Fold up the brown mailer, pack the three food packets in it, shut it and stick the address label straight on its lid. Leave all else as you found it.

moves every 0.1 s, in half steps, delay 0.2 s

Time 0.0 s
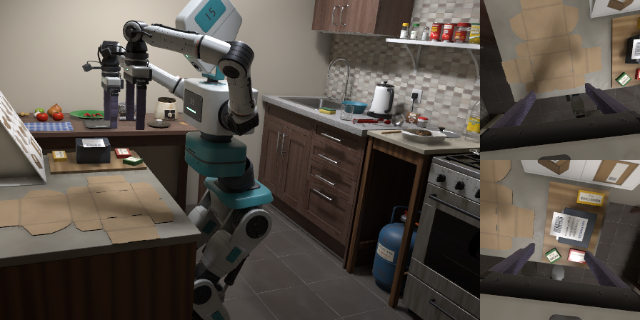C516 R386595655500600500458500591128e386540729 L426576578500600500457500590128e498521562

hold
B499500502
B498500507
B496500514
B494500522
L502500499 B492500529
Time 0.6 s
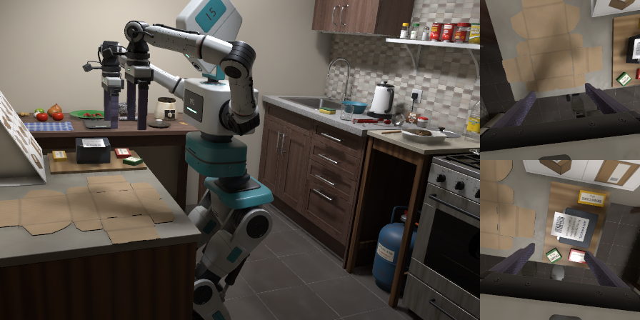C516 R387595653500600500456500590128e386540727 L429576577500600500455500590128e502521562

R502500499 B490500536
B488499542
B487499549
B485499555
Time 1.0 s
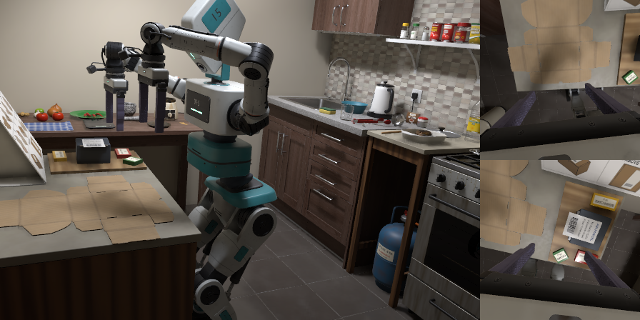C516 R395595644500600500446500584128e385540717 L444576572500600500446500584128e518521566

R501500497 L502500499 B484499560
B482499564
B481499569
B480499573
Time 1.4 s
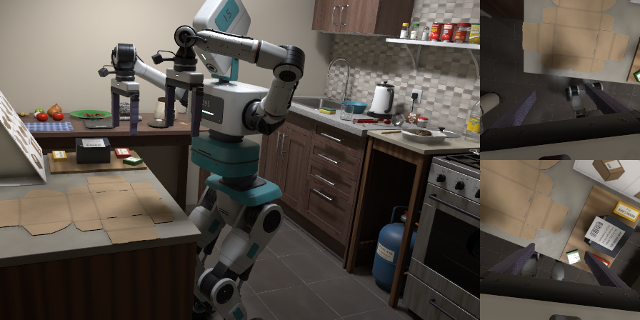C516 R409595630500600500432500574128e386540701 L470576569500600500432500573128e544521576

B479499576
B478498579
B478498581
B478498583
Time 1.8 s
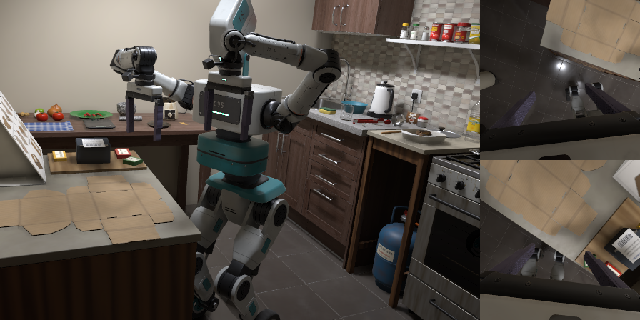C516 R430595617500600500417500556128e392540680 L504576571500600500417500556128e574521595

L500500500 B477498583
B477498584
B477498583
B478499582
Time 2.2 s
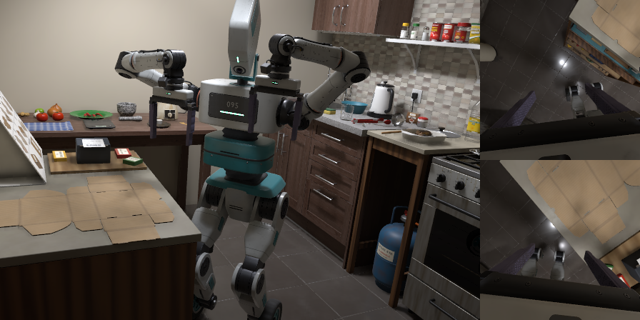C516 R456595608500600500406500534128e403540660 L539576582500600500406500533128e601521623

L500500500 B478499580
B479498579
B479498576
B480499572
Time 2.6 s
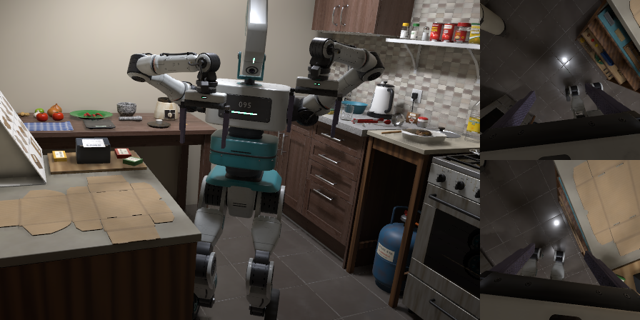C516 R483595606500600500400500510128e419540644 L570576601500600500400500509128e620521656

B481499567
B483499563
B484499558
B486499552
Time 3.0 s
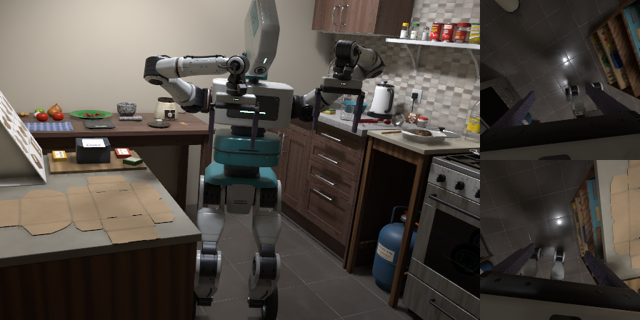C516 R505595610500600500401500489128e435540633 L591576623500600500401500489128e629521687

L499500498 B488499546
R497500499 B489500540
B491500534
B493500527
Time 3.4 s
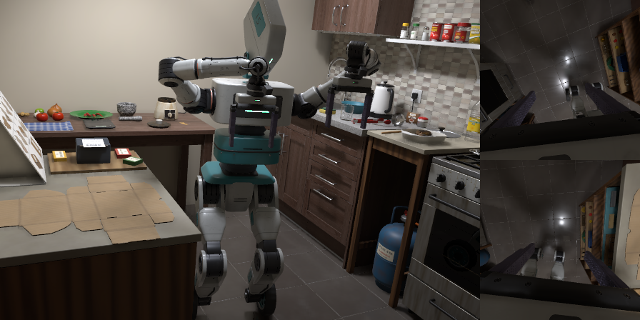C516 R519595614500600500403500476128e445540629 L602576639500600500403500476128e631521704

B494500520
L497500499 B496500512
R498500501 L497500499 B499500505
B505500501
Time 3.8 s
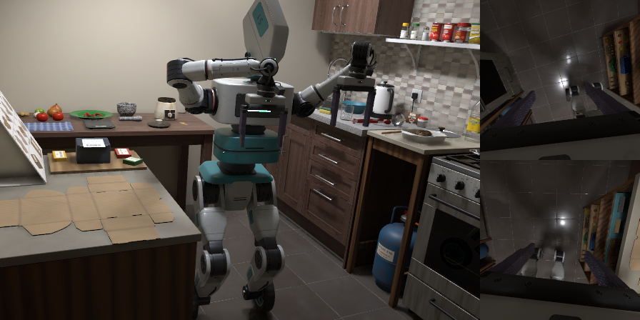C516 R526595618500600500405500468128e453540626 L607576649500600500405500468128e631521719

B514500500
B524500500
B534500500
B544500500
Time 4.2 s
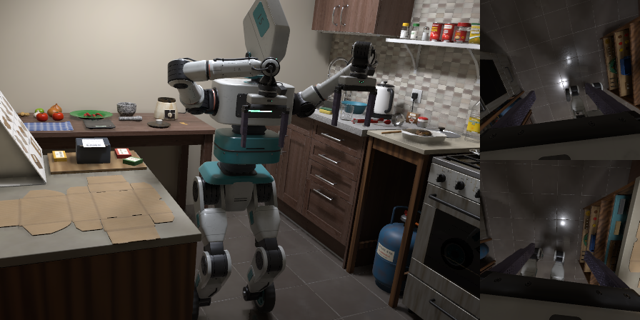C516 R527595615500600500405500468128e453540624 L608576645500600500405500468128e632521717

B552500500
B558500500
B562500500
B565500500
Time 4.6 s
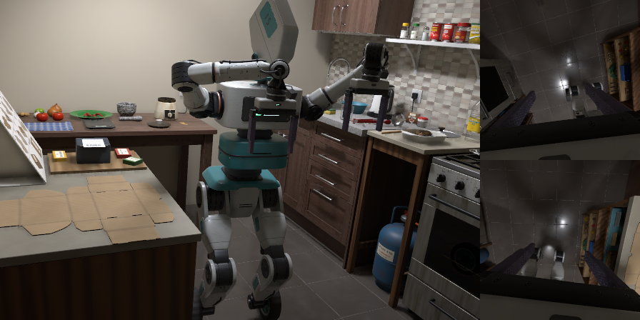C516 R534595596500600500405500468128e459540607 L615576626500600500405500468128e638521699

B567500500
B567500500
B565500499
B561500499
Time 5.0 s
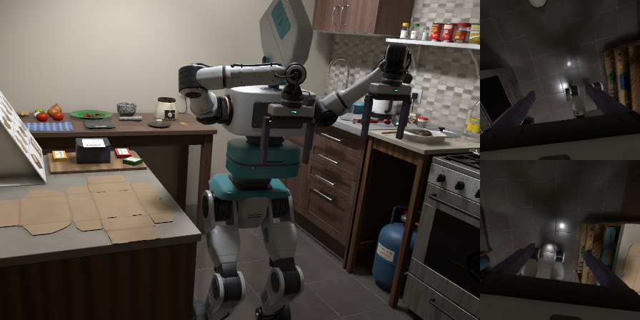C516 R543595568500600500405500468128e468540580 L624576599500600500405500468128e647521673

B556500500
B549500500
B541500500
B532500500
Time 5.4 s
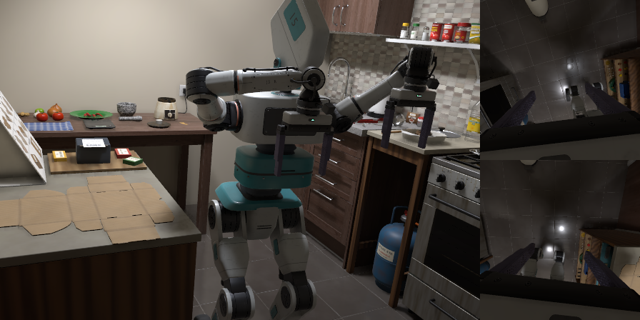C516 R551595543500600500405500468128e476540555 L632576574500600500405500468128e655521647

B522500500
B512500500
B504500498
B501500494
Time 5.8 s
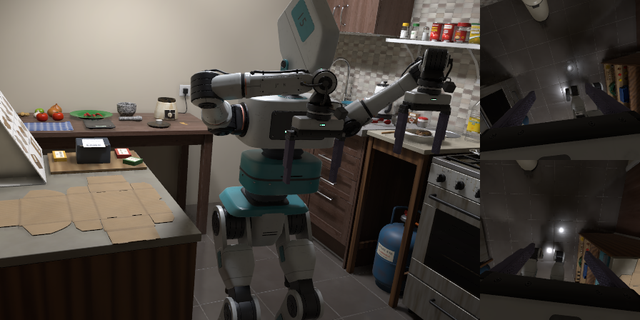C516 R555595531500600500405500468128e481540541 L636576562500600500405500468128e660521633

B502500487
B504500479
B506500471
B508500465
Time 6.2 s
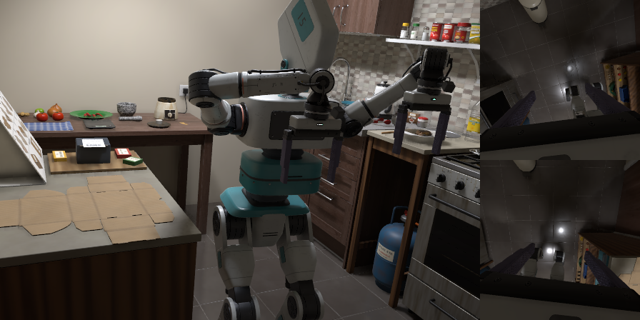C516 R552595531500600500404500471128e480540541 L634576559500600500404500471128e660521629

R497500499 L499500498 B509499459
L499500498 B510499452
B512500446
B513500441
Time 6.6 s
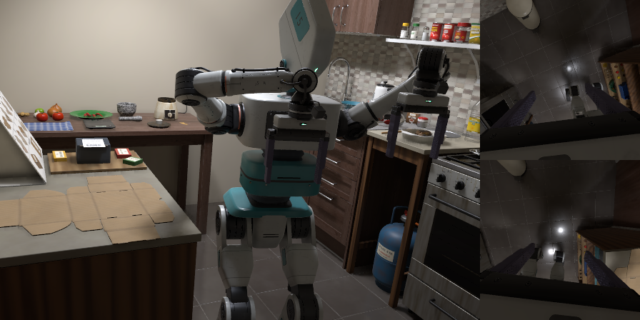C516 R538595526500600500401500484128e467540546 L623576543500600500401500484128e658521609

L499500498 B513499436
B514499431
B515499427
B516499424
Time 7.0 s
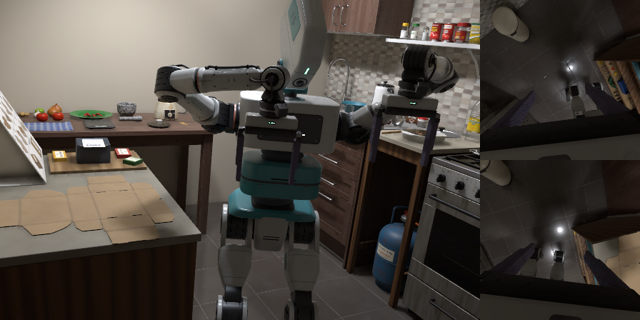C516 R518595524500600500400500503128e452540557 L604576524500600500400500503128e651521581

R500500500 B517499422
B517499420
B517498418
B517498416
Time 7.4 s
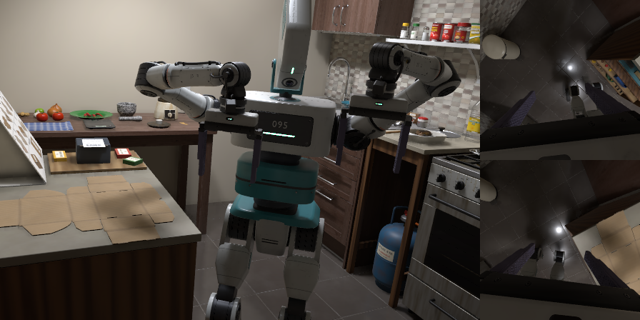C516 R496595525500600500403500524128e440540569 L581576508500600500403500523128e640521558

L498500501 B518499416
B518499416
R500500500 B517499417
B516498419
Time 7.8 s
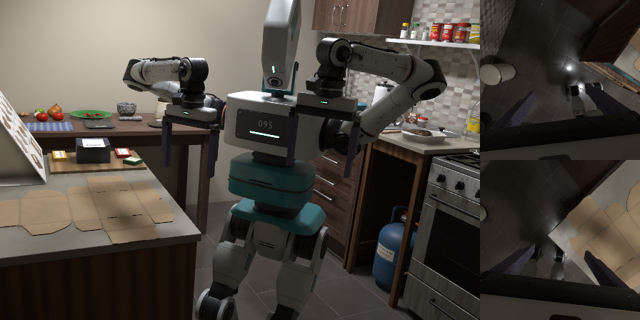C516 R469595533500600500412500547128e426540590 L547576495500600500412500547128e618521529

B516499422
B516499425
B515499428
B515499431
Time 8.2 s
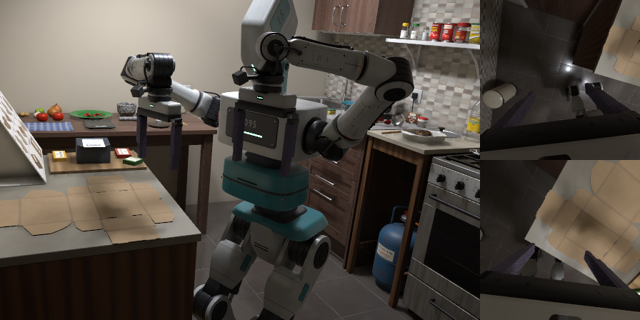C516 R447595548500600500426500567128e419540613 L513576492500600500426500567128e590521507

B514499436
L502500499 B512499441
R502500499 B511500446
B510500452
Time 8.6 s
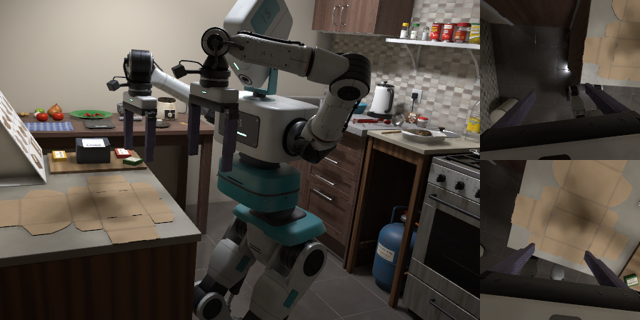C516 R431595563500600500441500581128e417540634 L485576495500600500441500581128e562521494

B509500459
B507499465
B506500472
L502500499 B504500479
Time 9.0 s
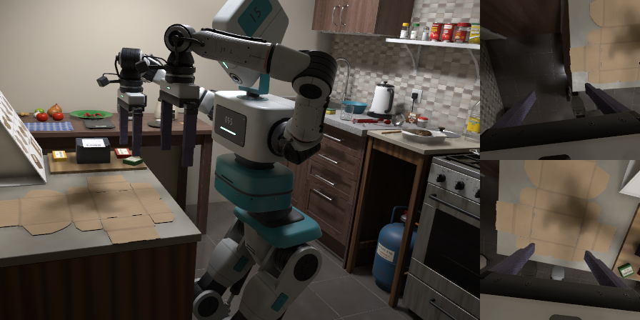C516 R422595576500600500454500589128e419540650 L465576501500600500454500589128e538521488

R501500497 B503500486
R501500497
hold
L502500499
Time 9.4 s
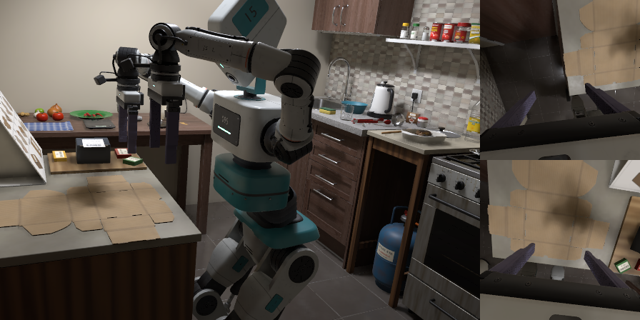C516 R420595580500600500458500591128e420540654 L459576503500600500458500591128e532521487

hold
hold
hold
hold
L502498495501498502500
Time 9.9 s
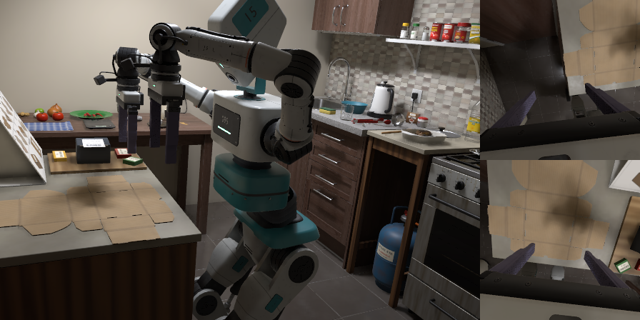C516 R420595580500600500458500591128e420540654 L459576503500600500458500591128e532521487

L504494490501494502500
L506490484500492504500
L509488479500490506500e525498498
L513486473503486507500e532500498
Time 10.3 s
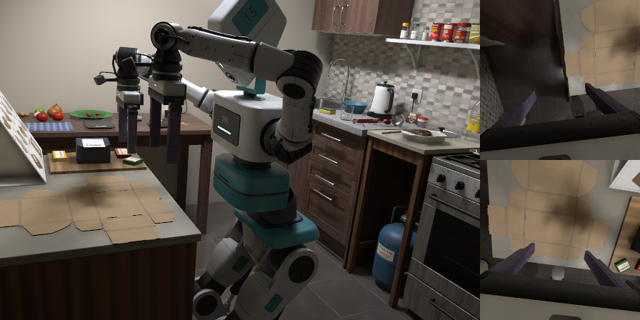C516 R420595580500600500458500591128e420540654 L460575501499600500455499589128e533521486

L517482467504484509500e537504495
L519480462502482510500e543506493
L523478460505478511500e547508493
L525480457507476512500e553514491
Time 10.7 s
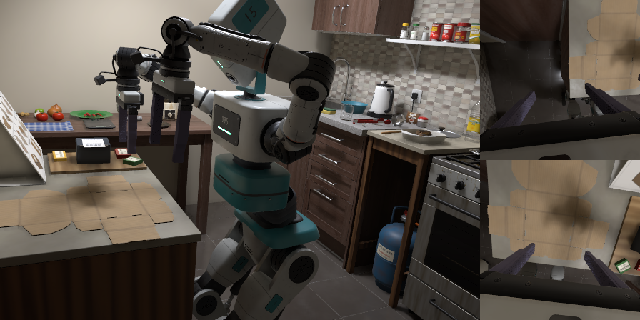C516 R420595580500600500458500591128e420540654 L463572495492600502446494584128e540522485

L528480454508476514500e557518491
L531482455509474516500e560524493
L534484456511474517500e561530490
L534488456514474518500e559536491
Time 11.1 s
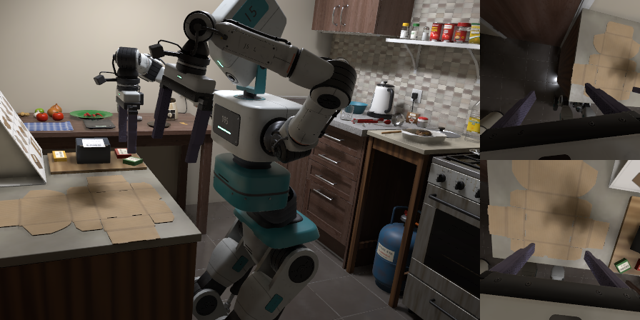C516 R420595580500600500458500591128e420540654 L469567484479598505432482571128e554526483

L532492457517474519500e556542490
L530496462518474518500e554550489
L527500467521476519500e547554487
L521506472524480520500e542562487
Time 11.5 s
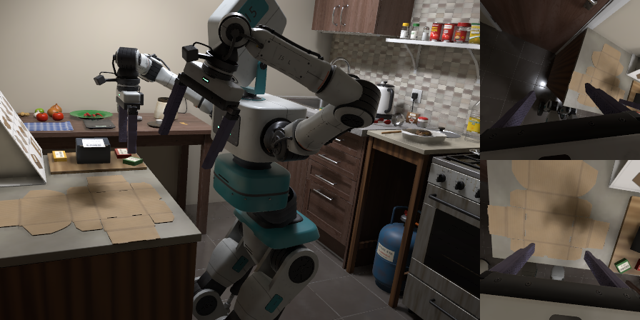C516 R420595580500600500458500591128e420540654 L476565475464592512423463553128e567536481

L512510478526482520500e532568484
L505512485527484519500e521572483
L495514493529488518500e509576481
L484514502529492518500e499574481
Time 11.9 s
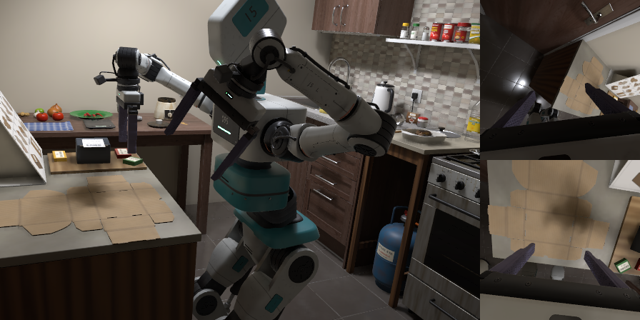C516 R420595580500600500458500591128e420540654 L479566470449583522424445535128e573547478

L472512511528498516500e485570480
L462508524528502516500e471566477
L454502534528504515500e464564480
L447496544527508513500e450560478
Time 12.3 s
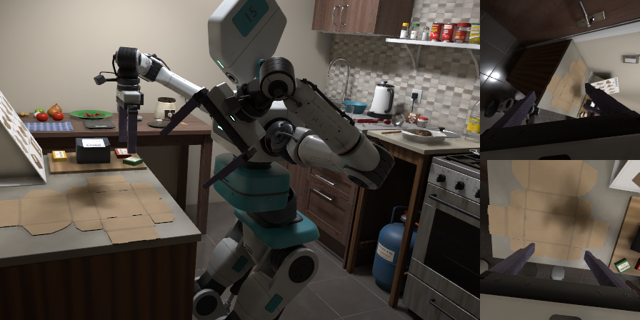C516 R420595580500600500458500591128e420540654 L474569473437567539433428516128e572568473

L441488555524512512500e437548479
L435480568519516509500e430536482
L434472577516520506500e418528484
L430476572506522510500e415514488
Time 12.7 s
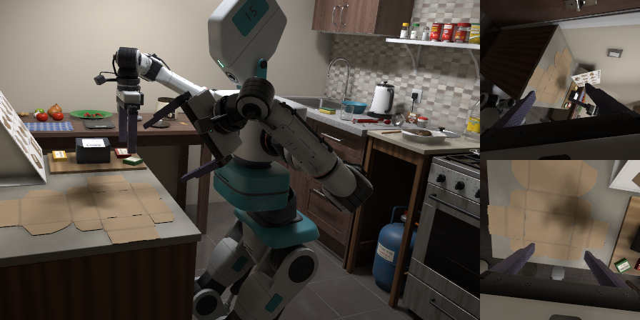C516 R420595580500600500458500591128e420540654 L461567484436553555440420507128e559578469

L417496550492524516500e414500492
L406512535480526519500e414488497
L408524538476528514500e412482502
L420536548477526501500e408476508
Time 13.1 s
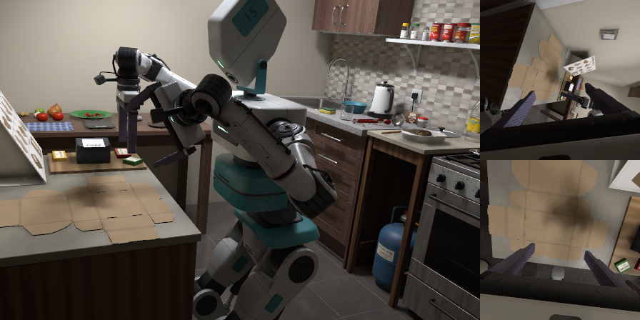C516 R420595580500600500458500591128e420540654 L443565497442550564450416521128e539579467

L431542553475524491500e408466514
Re500496500 L439540551471522488500e413454521
L447536546467522488500e420448527
L457532537462520487500e429444532
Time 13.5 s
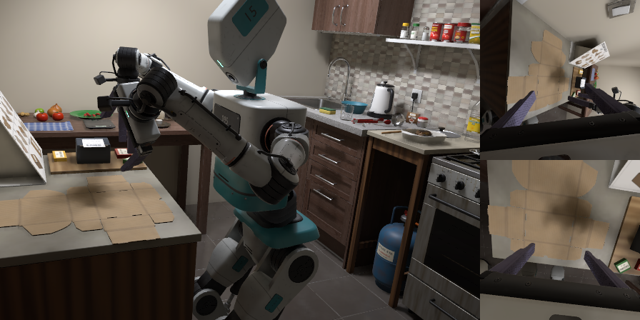C516 R420595580500600500458500591128e420540654 L428573508458565564454424546128e519571470

L462526529462516487500e435440536
L469518519461512490500e448438537
L474512511461512490500e454438541
L477506503462510492500e461442542
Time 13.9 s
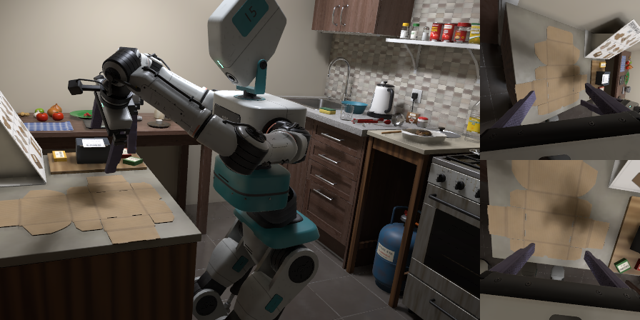C516 R420595580500600500458500591128e420540654 L420579514471582550455442568128e506562475

L481500497463506494500e467446540
L485494491465504493500e476448540
L489488485467504494500e479450539
L490484482468502496500e485456537
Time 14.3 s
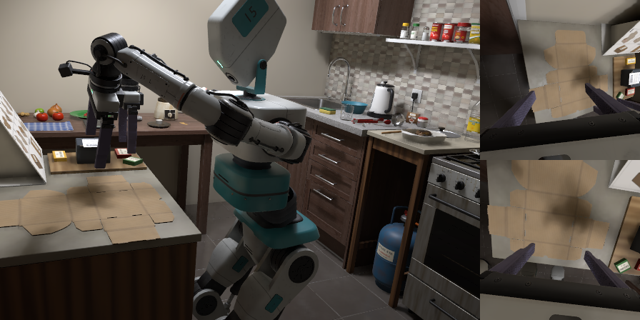C516 R420595580500600500458500591128e420540654 L415579514480595523457470585128e496546487

L493482483472500496500e489462535
L496482484475500497500e491466532
L496482486480500498500e495472526
L497484488484500498500e496478521
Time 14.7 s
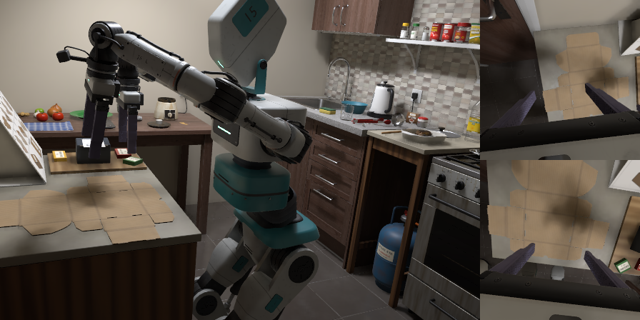C516 R420595580500600500458500591128e420540654 L414576511483598505458488590128e493539493

L498488490488500498500
L500492494491500499500
hold
hold
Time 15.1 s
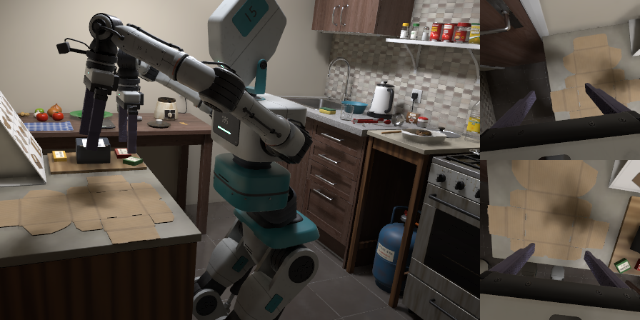C516 R420595580500600500458500591128e420540654 L413573508485599494458499591128e492534498

L500500500
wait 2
R473514509499500503460 L500534500500498500460
R442528517498500505460 L500572500500498500460
R417540524497500508460 L499602498500500500460e513536462
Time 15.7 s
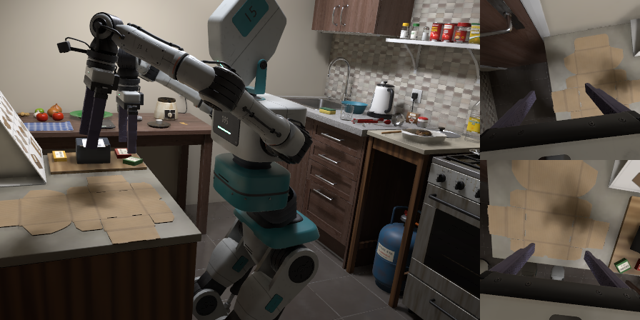C516 R419595580500600500458500591128e420541655 L413573508484598493458500591128e492535497

R404546529496500510500 L499616498
R399548533496500510460 L500622500503500501460
R396548532496500510460 L498622501503500501460
R396548532494500511460 L500606500500500500460e500542480
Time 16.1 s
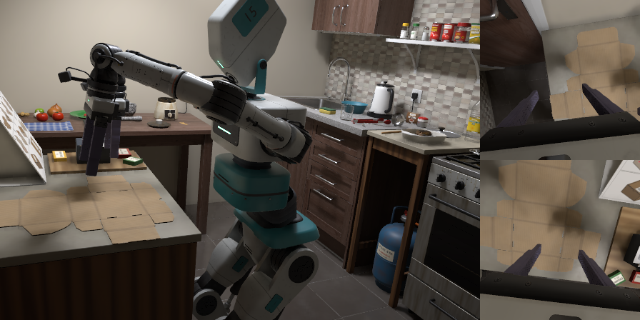C516 R404603585495600498458500591088e418546660 L413593508484598492457500590102e494541491

R401548532494500511460 L501584502500500500460e498528490
R415540529496500510472 L501546502500500500460e500518494
R433532521499500507500 L500516500500500500476
R461516510500500504500
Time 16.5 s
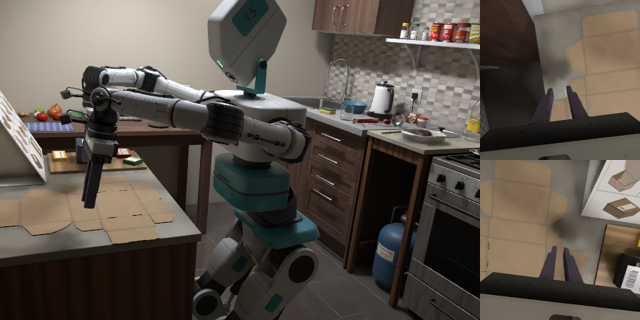C516 R382613592488599494458501591007e417553666 L413616508484598493457500590024e494551486

hold
R500500500499500503500
R502500499
L500498500
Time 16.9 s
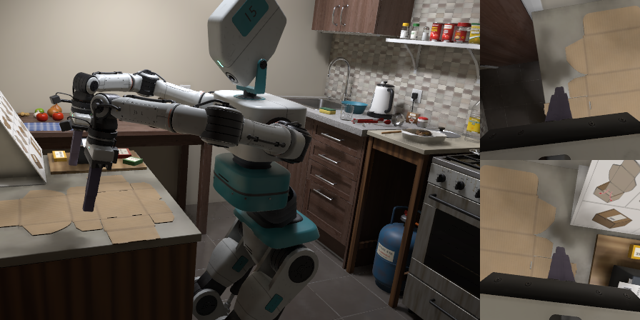C516 R372618595485599493458500591000e416556667 L413618508484598493457500590000e494552486

hold
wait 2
R501498497
hold
hold
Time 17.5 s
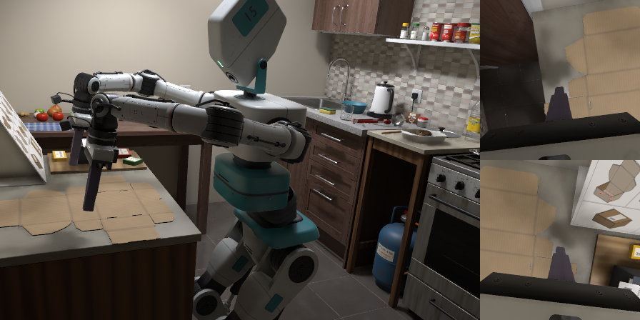C516 R372618595484598492458500591000e416556667 L413618508484598493457500590000e494552486

hold
R503528501 L500528504
R506554500e497516503 L501554508
R506568500e497520503 L502566510
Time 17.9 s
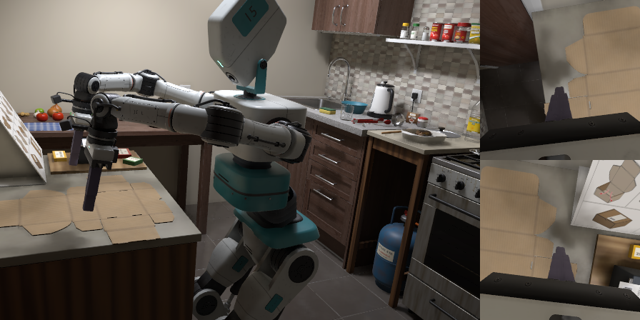C516 R372618595484598492458500591000e416556667 L413618508484598493457500590000e494552486

R506562500 L501562508500502500500
R504552500 L500554506
R502540499 L499540503
R501522497 L501522502
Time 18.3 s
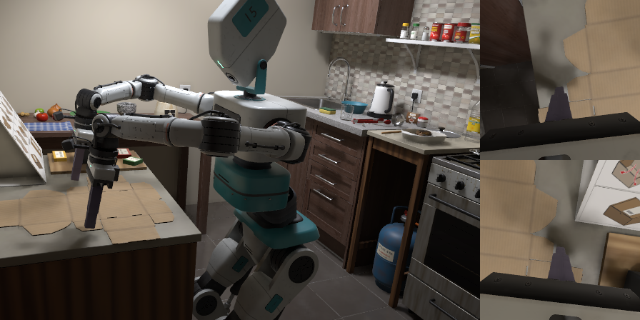C516 R374632595484598493458500591000e415560668 L413632510484598493458500591000e493558485

hold
L500504500
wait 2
R502502495 L500502504
R504502490 L497502508
R505500487 L494500511
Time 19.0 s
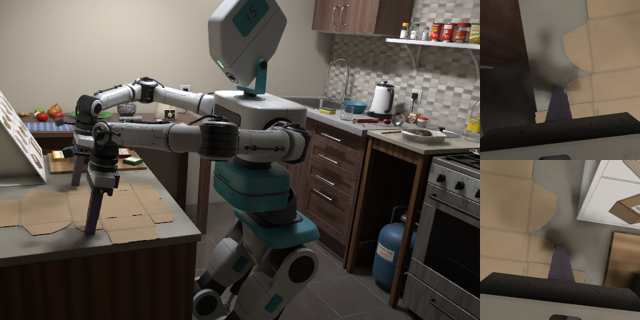C516 R374635595484598493458500591000e415563668 L413635510484598493458500591000e492560485

R506500484 Le496490506
R511498480 L504498494
R518498471 L515498479
R527498456 L527498461
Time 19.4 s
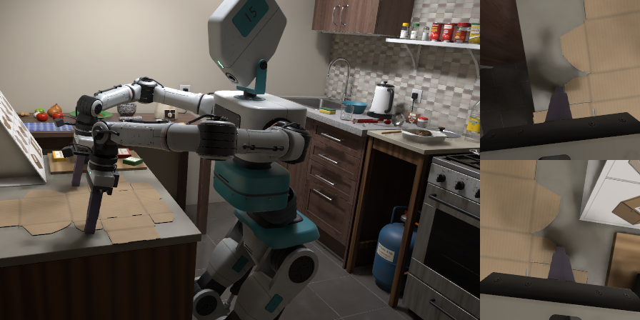C516 R375635592484598493458500591000e415563666 L413635512484598493458500591000e492559486

R538500445 L537500448
R549500430e497490445 L547500435
R558500420e498488434 L555500423
R562498414e501496428 L558500415
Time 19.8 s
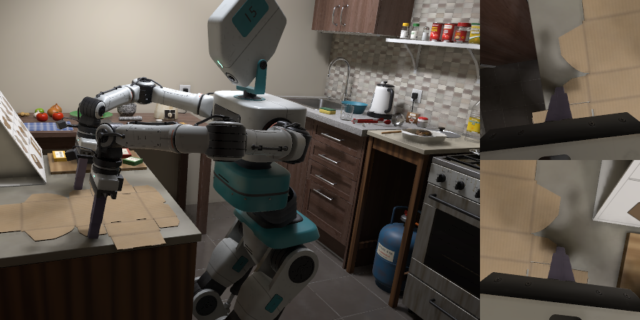C516 R380635584484598493458500591000e414562661 L418635504484598492458500591000e498559481

R558500415e504498427 L557500418
R549500425 L549500430
R542500439 L541500442
R533500454 L531500459
